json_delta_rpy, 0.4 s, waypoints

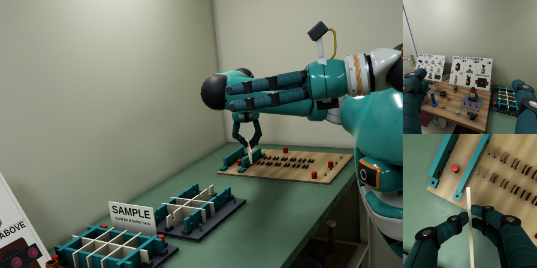R 184 -654 920, -9 -20 -98, -95 33 1, 0, tips 0 -8 144, 12 8 146, -12 7 146. L 512 169 1260, 86 -50 -7, -51 -86 -8, 126, tips 0 75 145, 12 -74 147, -12 -74 147. Base. Camera 789 851 1394, -27 -93 -25, -94 31 -11

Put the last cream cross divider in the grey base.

{"right": {"position": {"x": 124.7, "y": 78.5, "z": 0.0}, "rotation": {"roll": 1.1, "pitch": 0.7, "yaw": 28.5}, "thumb": {"thumb_x": 0.0, "thumb_y": 21.6, "thumb_z": -12.7}, "index": {"index_x": 0.0, "index_y": -17.3, "index_z": -8.6}, "middle": {"middle_x": 0.0, "middle_y": -18.3, "middle_z": -9.5}}, "left": {"position": {"x": -0.1, "y": 0.1, "z": 0.2}, "rotation": {"roll": 0.0, "pitch": 0.0, "yaw": -0.1}}}
